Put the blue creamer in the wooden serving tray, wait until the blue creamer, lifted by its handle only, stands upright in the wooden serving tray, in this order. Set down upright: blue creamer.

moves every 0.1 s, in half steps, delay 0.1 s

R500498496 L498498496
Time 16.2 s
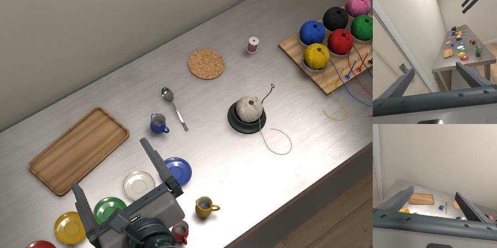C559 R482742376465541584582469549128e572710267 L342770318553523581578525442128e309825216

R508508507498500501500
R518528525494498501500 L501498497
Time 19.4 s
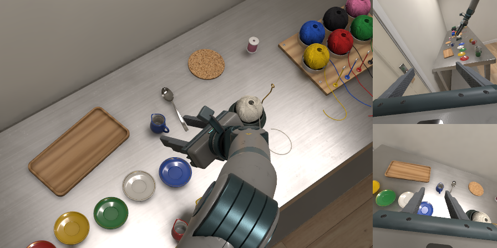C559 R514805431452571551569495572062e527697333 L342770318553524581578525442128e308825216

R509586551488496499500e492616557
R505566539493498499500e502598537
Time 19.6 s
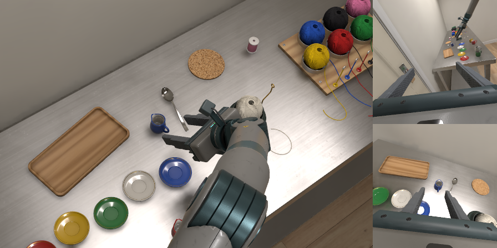C559 R515814436451573547568498574062e526708340 L342770318553524581578525442128e308825216

R501544526e502570523
R500522513
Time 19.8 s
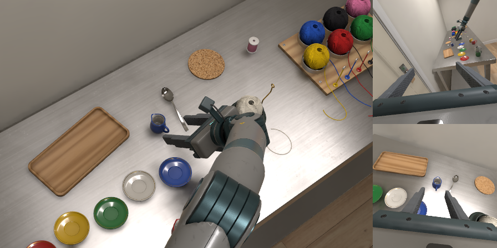C559 R516820439451575544567500574062e526717344 L342770318553524581578525442128e308825216

hold
R498498501
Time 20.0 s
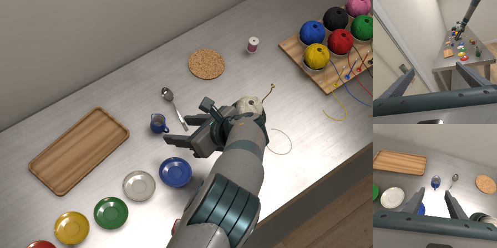C559 R516822441451575544567500574062e526721345 L342770318553524581578525442128e308825216

hold
hold
hold
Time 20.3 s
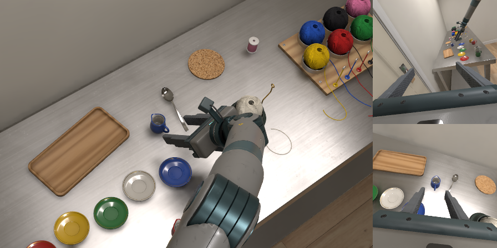C559 R516822441451575545567500574062e526722345 L342770318553524581578525442128e308825216

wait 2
R497492495
hold
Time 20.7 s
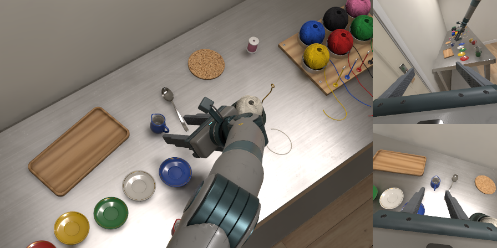C559 R516822441451575545567500574062e526722345 L342770318553524581578525442128e308825216

hold
hold
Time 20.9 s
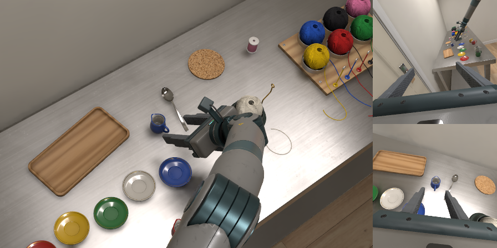C559 R515822441451575545567500574062e526721345 L342770318553524581578525442128e308825216

hold
R494510501500498500492
R488524508500498500477
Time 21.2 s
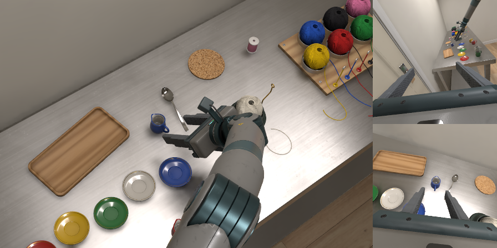C559 R515822441451575545567500574062e526721345 L342770318553524581578525442128e308825216

R485538511
R483542515500500500489
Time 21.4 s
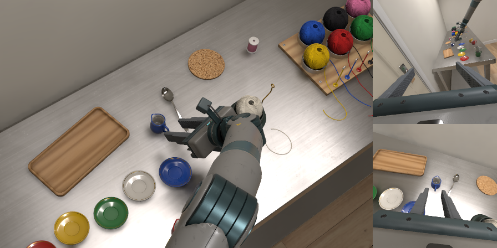C559 R514825442451575544567500575039e526723346 L342770318553524581578525442128e308825216

R484540512
R485532511
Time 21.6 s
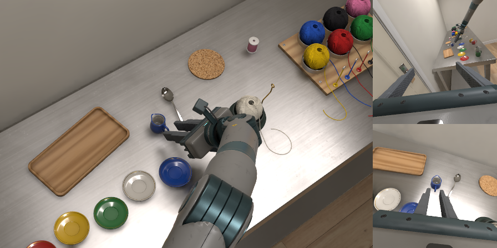C559 R513829443450575544567500575028e525727347 L342770318553524581578525442128e308825216

R490524507
R493516503
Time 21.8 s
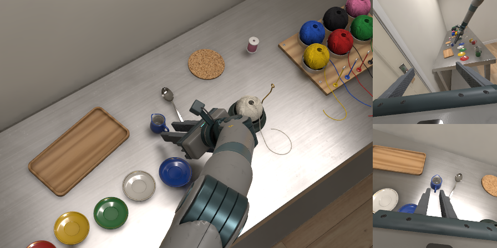C559 R512832445451575544567500575028e523730348 L342770318553524581578525442128e308825216

R496508500
R497500499501500502497
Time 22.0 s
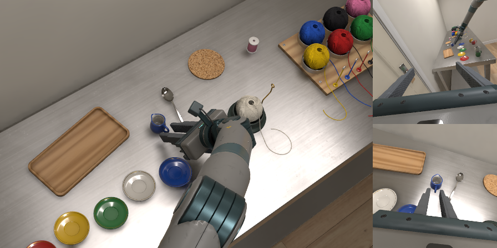C559 R511834445451575544567500575028e523732349 L342770318553524581578525442128e308825216

hold
R498496496500500500474
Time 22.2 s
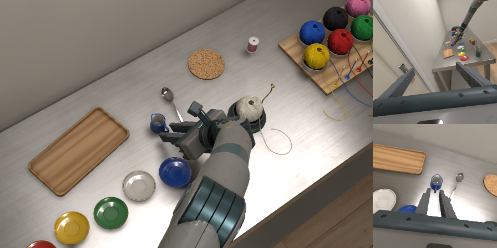C559 R511834445450575544567500575025e523733349 L342770318553524581578525442128e308825216

hold
hold
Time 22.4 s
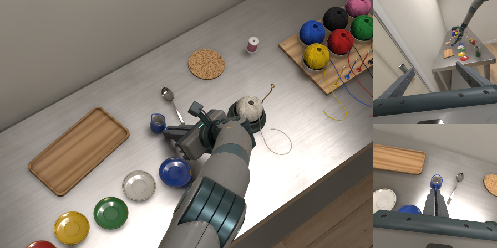C559 R511834445450575544567500574004e523733349 L342770318553524581578525442128e308825216

hold
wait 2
R500478496
